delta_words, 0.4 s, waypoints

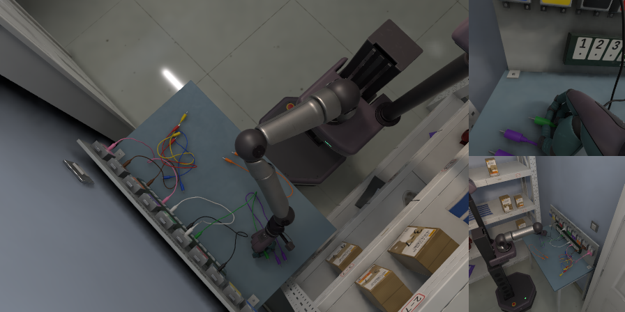R 122 1495 -167, 20 86 -47, -92 0 -39, 1, tips 18 34 106, 19 56 107, 6 43 72, -10 40 64, -21 39 58. Base. Camera 1497, 0 99 15, 100 0 0

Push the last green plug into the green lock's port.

R left 20 up 111 away 14 tipaway 1 cw 13 tipright 1 close 1t500505497i500495498m500500496r500500496l501501496 B500500500
